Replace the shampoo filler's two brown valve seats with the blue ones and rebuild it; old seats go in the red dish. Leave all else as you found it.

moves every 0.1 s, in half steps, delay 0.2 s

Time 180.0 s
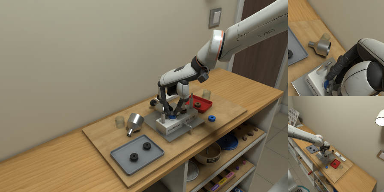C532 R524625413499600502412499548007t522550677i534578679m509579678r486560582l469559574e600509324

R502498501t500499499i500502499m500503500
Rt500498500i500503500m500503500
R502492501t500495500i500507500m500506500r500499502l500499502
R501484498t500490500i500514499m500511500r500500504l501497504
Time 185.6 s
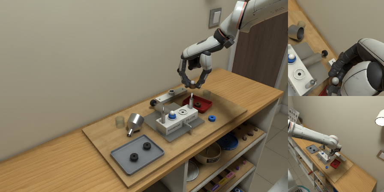C532 R550615442500600501412499547019t522547676i534587678m508587678r486561580l469559572e600511337

R527550539
R526550536502500501500
R522544527
R517534520t500510498i499493498m500493497
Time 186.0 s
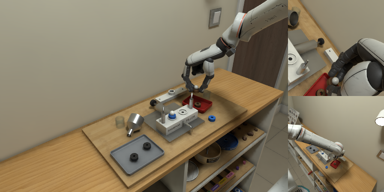C532 R555624450500600500412500547019t522547676i534587678m508587678r486561580l469559572e600514349

R510524512
R504514505
R502506501
Rt501512496i499495498
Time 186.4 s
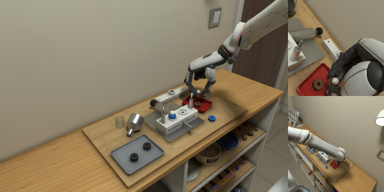C532 R558632454499600500412499547019t521546677i534586678m509586678r486561580l469559572e600516354

hold
hold
hold
hold
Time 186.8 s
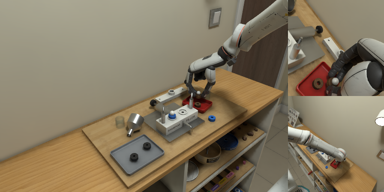C532 R558632454499600501412499547019t521546676i534586677m509586678r486561580l469559572e600516354

hold
R502498496
hold
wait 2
R498514499503500499500
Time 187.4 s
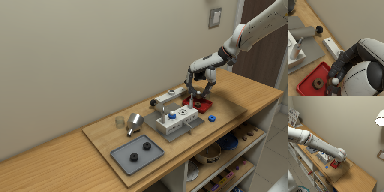C532 R558632454499600501412499547019t521546676i534586677m509586678r486561580l469559572e600516354

R497528501507500499500
R497530501
R500524500
R501516498
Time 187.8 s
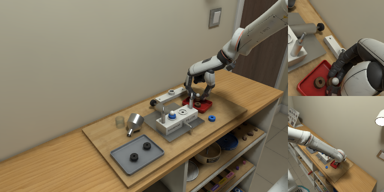C532 R557638455500600504412498547019t521546676i534586677m509586678r486561580l469559572e599517355

R501510498
R501502498
hold
hold
